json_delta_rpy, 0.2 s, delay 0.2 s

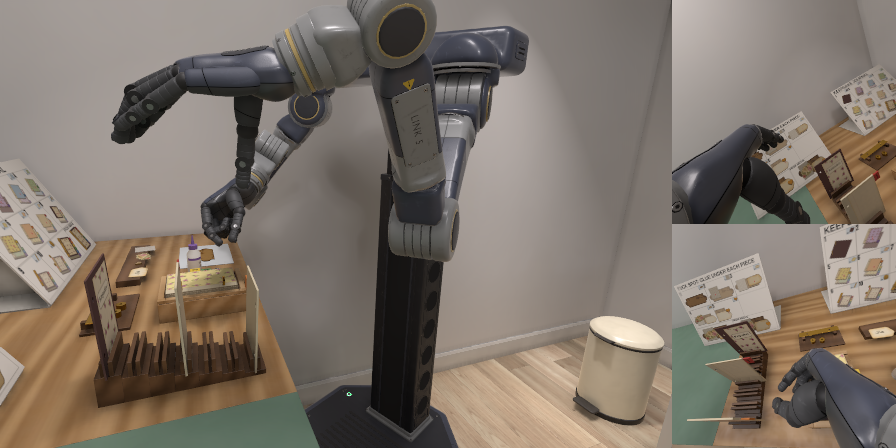R 444 -44 164, 34 70 -63, 75 -60 -26, 2, tips 15 34 124, 16 59 125, 7 44 75, -10 40 66, -22 39 60. L 599 177 338, 20 -45 -87, -73 52 -44, 96, tips 15 12 123, 21 -106 124, 4 -106 125, -13 -107 122, -28 -104 102. Base. Camera 781 568 371, -69 -67 -25, -70 71 2

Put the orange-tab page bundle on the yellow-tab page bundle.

{"right": {"position": {"x": 0.0, "y": 26.0, "z": -6.6}, "rotation": {"roll": -2.0, "pitch": -5.6, "yaw": 0.9}, "grip": 0.03}}
